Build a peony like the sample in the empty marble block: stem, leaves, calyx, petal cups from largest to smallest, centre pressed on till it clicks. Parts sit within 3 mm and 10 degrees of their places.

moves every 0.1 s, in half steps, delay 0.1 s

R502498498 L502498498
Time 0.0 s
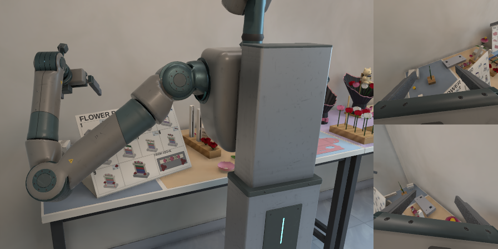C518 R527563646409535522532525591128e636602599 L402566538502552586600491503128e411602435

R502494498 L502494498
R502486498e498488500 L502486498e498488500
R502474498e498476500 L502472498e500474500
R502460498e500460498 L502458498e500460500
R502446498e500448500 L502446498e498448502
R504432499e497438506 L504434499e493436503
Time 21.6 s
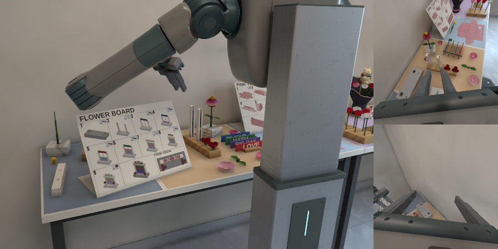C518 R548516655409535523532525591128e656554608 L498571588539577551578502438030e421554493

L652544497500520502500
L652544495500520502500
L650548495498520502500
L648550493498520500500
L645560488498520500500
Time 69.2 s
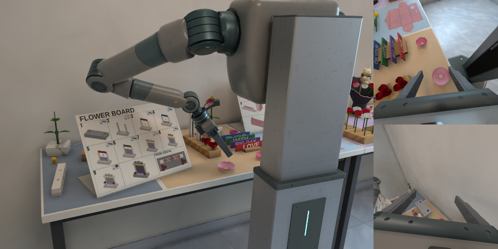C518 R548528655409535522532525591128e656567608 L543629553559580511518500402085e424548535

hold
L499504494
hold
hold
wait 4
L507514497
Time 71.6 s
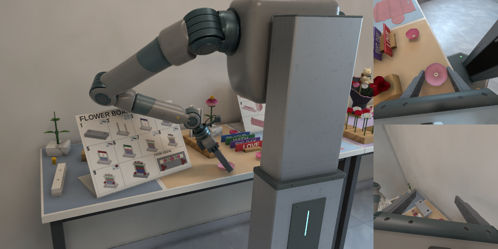C518 R548528655409535522532525591128e656567608 L545644550559580509516500401071e427559530

L500500498500500500497
L500496498
L502476500
L503450505500498500497
L513418524500492500500e496470526
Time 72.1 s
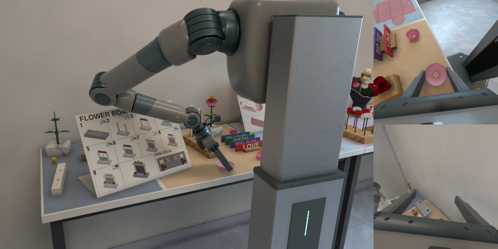C518 R548528655409535522532525591128e656567608 L545642550559580509516500401069e427559529

L522398546500484500500e503468539
L533384567500480500497e514468557
L537380578500476500500e521466566
L538378584500474500500e528464573
L538378584500474500497e533460577
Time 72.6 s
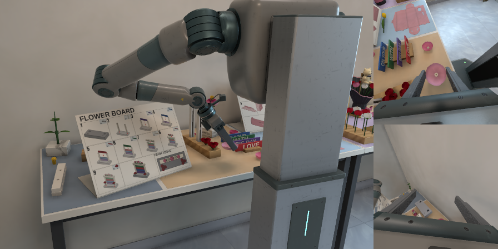C518 R548528655409535522532525591128e656567608 L550622561558580516527500404066e428554537

L534376586502474500500e535454578
L526376585502472500500e534446576
L510374584502470500500e523434564
L490374581502466500497e509424550
L461378575502464498500e485416520
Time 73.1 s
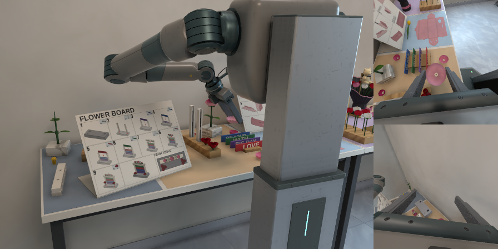C518 R548528655409535522532525591128e656567608 L555598578553580526545500410064e434544552

L432386565502462498500
L400404550500464498500
L378420535500466500500
L362440521500468500497e410438392
L355454512500470500500e409440374
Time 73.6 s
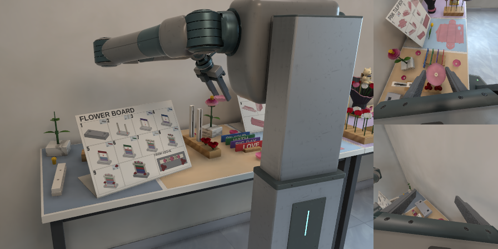C518 R548528655409535522532525591128e656567608 L539579589546580539565500424063e426529549

L350464505500472500500
L349468499502474500500
L349472495502474500500
L349472495502474500500e447460347
L349472495500472500500
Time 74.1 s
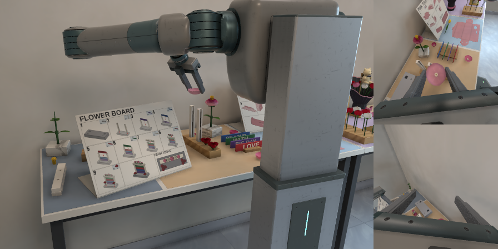C518 R548528655409535522532525591128e656567608 L509572590538580547578500437062e410519521

L347472496500472500500
L347472496500474500500
L347472496500474502500
L347472496500474502500
L349472495500474502500
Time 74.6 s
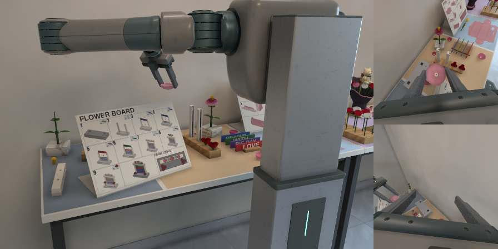C518 R548528655409535522532525591128e656567608 L479567590529580553588500452062e404512492

L349472495500474500500
L349472495500474500500
L349472497500472500500
L347472496500472502500
L347472496500474502500
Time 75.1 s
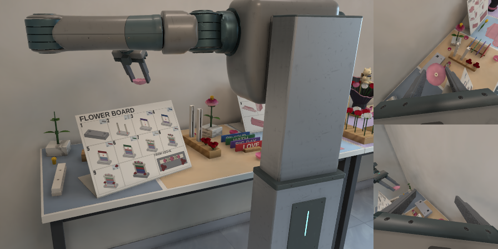C518 R548528655409535522532525591128e656567608 L449562590519580557595500469062e404510473

L347472494500474502500
L349472495500474502500
L349472495502472500500
L349472495502472500500
L347476494502472502500
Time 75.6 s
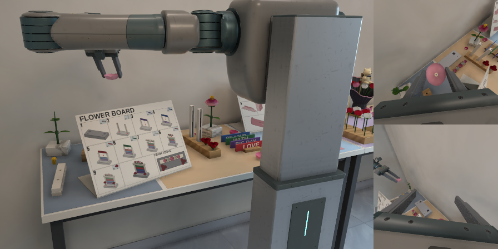C518 R548528655409535522532525591128e656567608 L418557589509580559599500486062e405508464

L348484492500472502500
L348496492500470502500
L352516493500466502500
L355538494500462502500
L372568494500460502500
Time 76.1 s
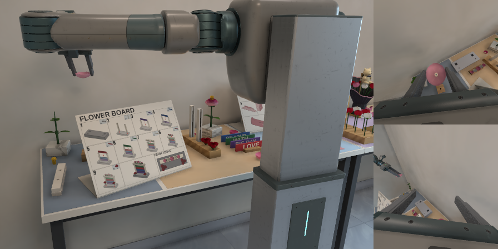C518 R548528655409535522532525591128e656567608 L388556588497580560600499506062e406508463

Re496500501 L388592494500460502500e497508524
L414614496502462502500
L438624497502466502500
L462624497502470502500
L479610495500476502500
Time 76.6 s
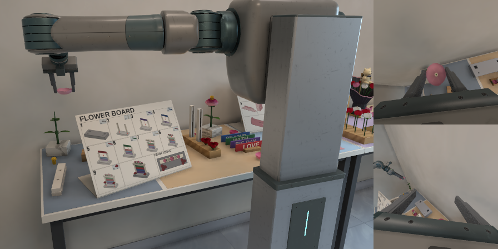C518 R548528655409535523532525591128e656567608 L368576587482580557595499531062e405510467

L492574497
L500538498500492502500
L502512498
hold
hold
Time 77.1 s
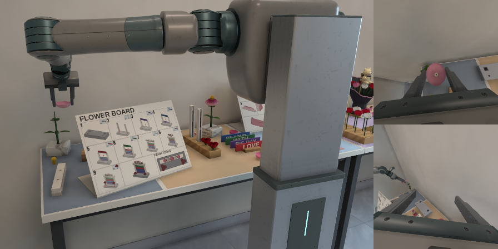C518 R548528655409535522532525591128e656567608 L366588587476580555592500539062e405513470

hold
L502510498500498500500
L502518498500496500500
L502518498
L502510498
hold
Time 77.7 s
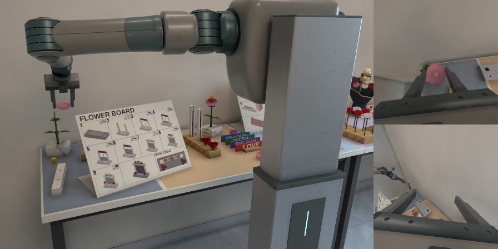C518 R548528655409535522532525591128e656567608 L366590587475580555591500541062e404513470

hold
hold
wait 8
L482496510
L461498521
L441498530
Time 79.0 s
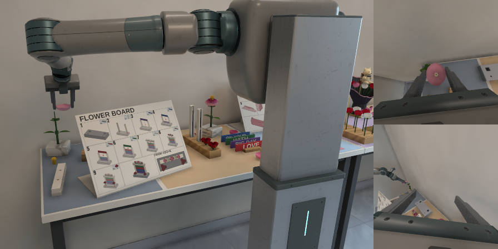C518 R548528655409535522532525591128e656567608 L365591587475580555591500541062e404513471

L435500533
L443498528
L459498520
L476500511
L490506503
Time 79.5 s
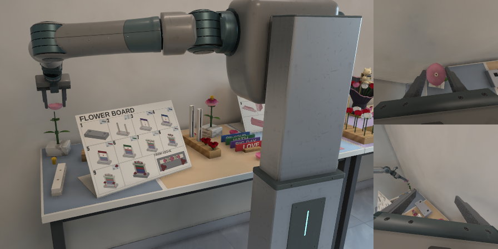C518 R547528655409535522532525591128e656567608 L354592593476580555591500541062e404516480

L498514502
L502524500
L502534498
L503542496
L503542494
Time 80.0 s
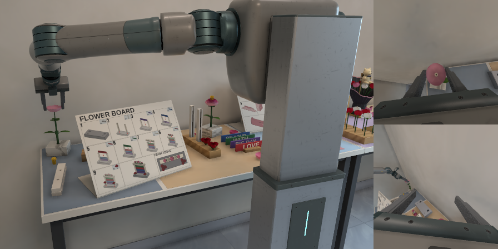C518 R548528655409535522532525591128e656567608 L352595594475580555591500541062e404517482

L505536495
L505524497
hold
hold
hold
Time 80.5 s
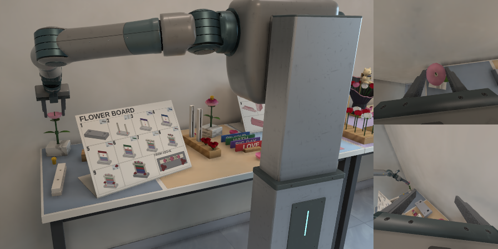C518 R548528655409535522532525591128e656567608 L352603593475580555591500541062e404519483

hold
L502496498500500500527
hold
hold
hold
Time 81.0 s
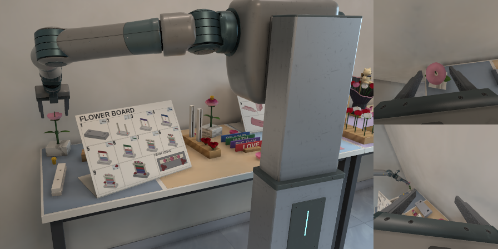C518 R548528655409535522532525591128e656567608 L352603593475580555591500541089e404519483

hold
hold
hold
Le498490512
Le498482514
Le498476516
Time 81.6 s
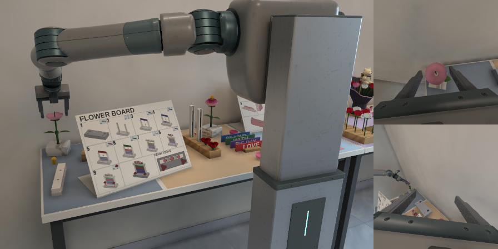C518 R548528655409535522532525591128e656567608 L352603593475580555591500541089e404519483

Le497476518
L504498499e497476520
Le499472518
Le499472518
Le499472520
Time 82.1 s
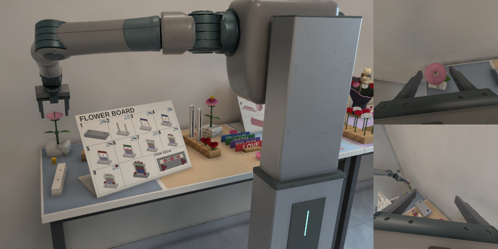C518 R548528655409535522532525591128e656567608 L353603594475580555591500541089e403514486

Le499474520
Le499474522
Re498500502 Le500472526
Le502470529
hold
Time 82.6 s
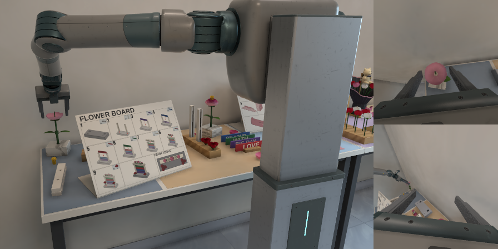C518 R548528655409535522532525591128e656567608 L353603593475580555591500541089e403508489

hold
hold
hold
hold
L508474489
L513448480500502500497e498500455
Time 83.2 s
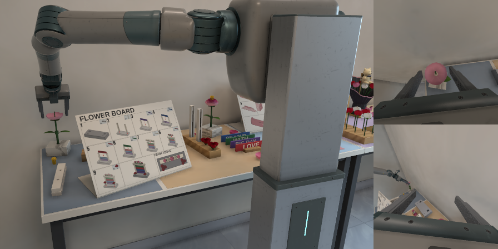C518 R548528655409535522532524591128e656567608 L352603593475580555591500541089e403506490

L513410478500508500500e499502433
L515380482500514500497e500508429
L516356490500520500500
L525350495500524500497
L555366500502528500500
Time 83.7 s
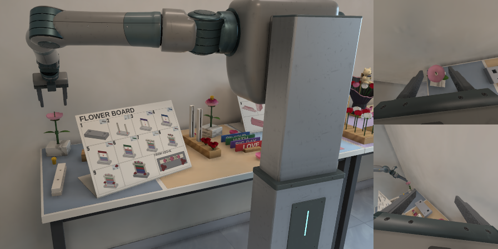C518 R548528655409535522532524591128e656567608 L354587590478580556593500536082e404506479

L589392503500532500497
L621432503500532498500
L643464504500530498497
L657490502500528498500
L663502503500526500500
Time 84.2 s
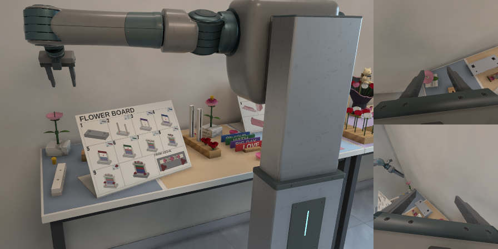C518 R548528655409535522532525591128e656567608 L371567591490580559599500516073e404505470

L665506503500526500500
L665508503500526498500
L665508503500526498500
L665508503500526498500e501496510
L665508501500526498500e499490520
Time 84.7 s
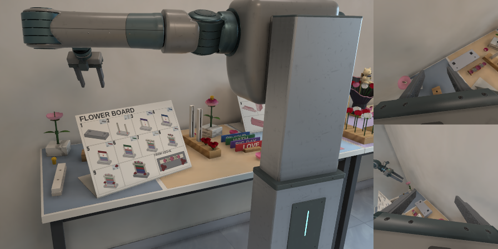C518 R548528655409535522532525591128e656567608 L402568592500580560600501499073e405507466

L665508501500528498500
L663506501500528498500
L663508501500528498500
L663508501500526498500
L665508501500526500500e494482572
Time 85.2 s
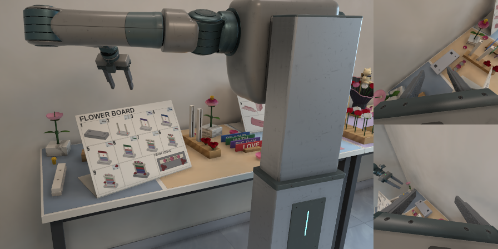C518 R548528655409535522532525591128e656567608 L434570593511580559598500481073e404505471

L665508501500526500500e494478584
L663508501500526500500e497478594
L663506501500526498500e501480605
L663508501500526498500e506486616
L663508501500526498500e512486629
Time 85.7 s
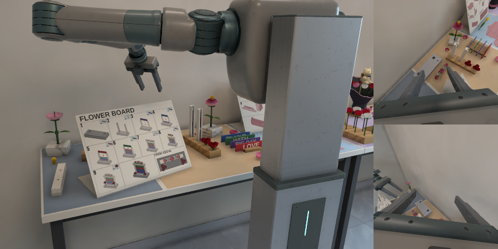C518 R548528655409535523532525591128e656567608 L466572594521580556594500465073e403501487

L663508501500526498500e519490638
L664508499500526498500e528496645
L664508499502526500500e541504655
L664508499502526500500e550510659
L664506499502526500500e564512663
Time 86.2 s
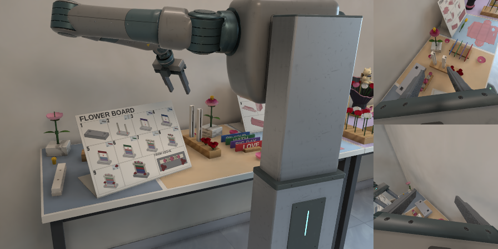C518 R548528655409535523532525591128e656567608 L497575594531580552586500449073e407500514

L662508499500526498500e572512658
L662508499500528498500e587514656
L662508499500526498500e598522651
L662508499500526498500e607522644
L662510497500526498500e612524635
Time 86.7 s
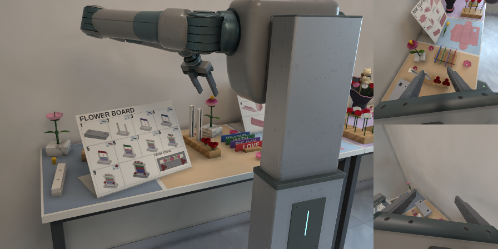C518 R548528655409535523532525591128e656567608 L529576595540580546576500435073e422502546

L660512497502528498500e622524624
Re498502502 L658520494500528500500e625528615
Re498502500 L657528490500530500500e627532603
L652544485500532500500e627544589
L643560478500534498500e617556571
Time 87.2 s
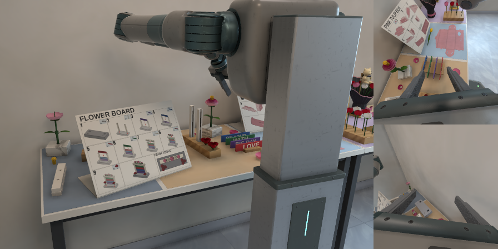C518 R548528655409535523532525591128e656567608 L560580595547580538562500422073e446507571

L628582470502536498500e605570555
L608600465502538498500e589580539
L583620457502540498500e565584523
L557632454500538498500e549588509
L531640450500536498500e529588496
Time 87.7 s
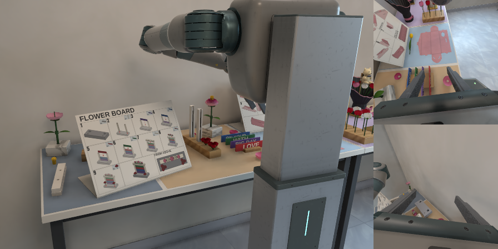C518 R548528655409535523532525591128e656567608 L585596590555579525541500409073e467520583

L513636449500532500500e518582490
L501600462500522500500e508560489
Le503530494
hold
L499506494
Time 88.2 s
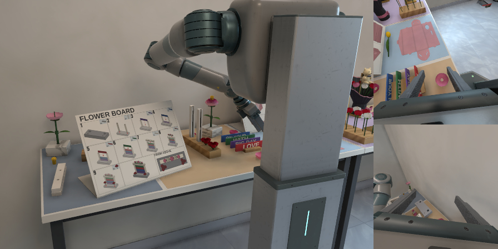C518 R548528655409535522532525591128e656567608 L589619582560579514523500403073e471535582

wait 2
L498498498
hold
L496498497
L494498497
hold
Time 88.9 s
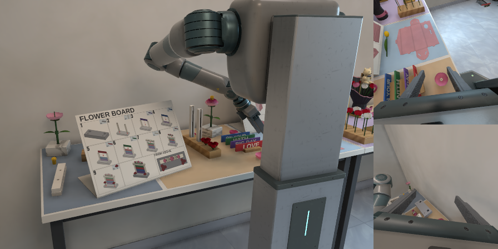C518 R548528655409535522532525591128e656567608 L589620581560579514523500403073e471535582

hold
hold
hold
L494530487500506500500e488530486
L489556478500512500500e483554475
L486568474500512500500e478570467
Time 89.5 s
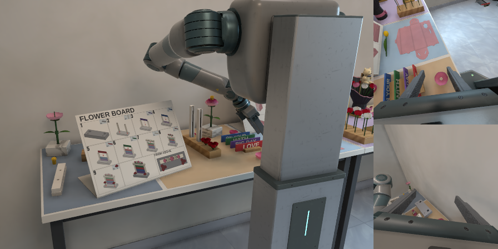C518 R548528655409535522532525591128e656567608 L589622581560579513521500402073e470536581

L485556478502510500500e480560469
L490536484e485540478
Le492520489
L499506496500502500500
L499500496
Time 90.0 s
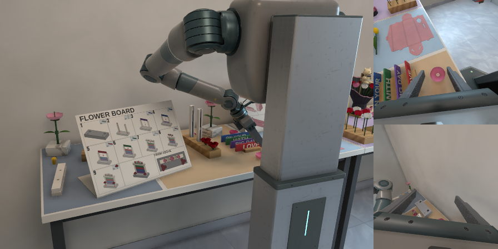C518 R548528655409535522532525591128e656567608 L587631578560579510516500401073e467547576

hold
hold
hold
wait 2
L505512497
L511528495
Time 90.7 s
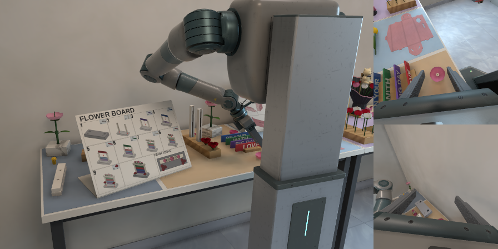C518 R548528655409535522532525591128e656567608 L587631578560579509515500401073e467547576

L513546494
L513554496
L511550495
L507542497500500500497
L503528496
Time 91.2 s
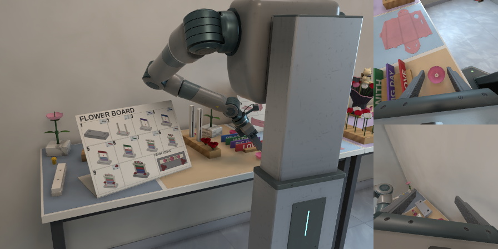C518 R548528655409535522532525591128e656567608 L589640577561579509515500401073e470553574

L501516496500500500497
hold
L498502498500500500497
hold
L498500498500500500497
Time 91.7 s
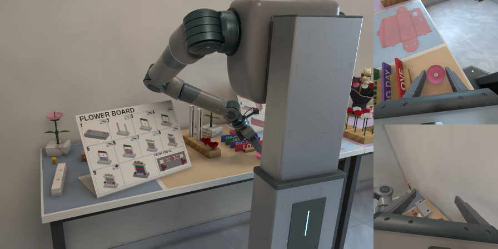C518 R548528655409535522532525591128e656567608 L589643577560579509515500401064e471556573

hold
L500498498502500500497
hold
hold
L498498498500500498497
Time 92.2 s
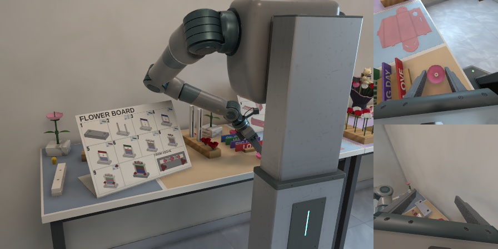C518 R548528655409535522532525591128e656567608 L589643577560579509515500401060e470556573

hold
L498500498
L498500498500500500497
L500496498
L500474498
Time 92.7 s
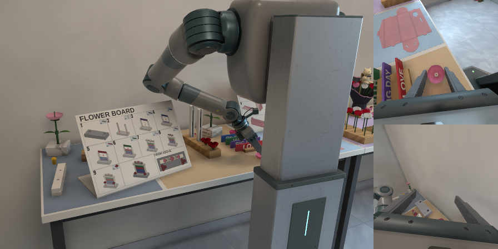C518 R548528655409535522532525591128e656567608 L589643577561579509515500401057e470557572

L504446503500498500497
L516412518500492500500
L527390534500486500500e512450530
L539374550500480500500e527442538
L546368559500478500497e537436542
